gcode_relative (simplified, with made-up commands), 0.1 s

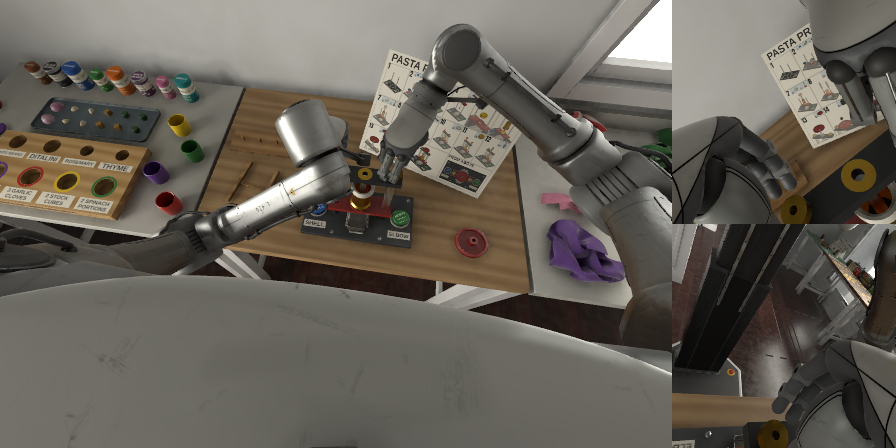R 496 -74 1063, 0 0 -100, -83 56 0, 34, tips 14 26 134, 25 76 135, 7 76 135, -11 43 71. L 494 68 1063, 0 0 -100, -100 7 0, 34, tips 15 -26 134, 26 -75 135, 7 -77 135, -11 -43 72. Base. Head 9 66. Camera 115 8 1581, 40 6 -91, 15 -99 0

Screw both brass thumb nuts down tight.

T1 G91 G1 X0.2 Y0.2 Z-2.5 A0.0 B0.0 C0.0 S29.0
T1 M100 (thumb) -0.1 -3.9 1.3
T1 M100 (ring) 0.0 0.2 1.0
T2 G91 G1 X0.1 Y0.0 Z-2.2 A0.0 B0.0 C0.0 S28.7
T2 M100 (thumb) 0.0 3.8 0.9
T2 M100 (index) 0.4 0.9 0.4
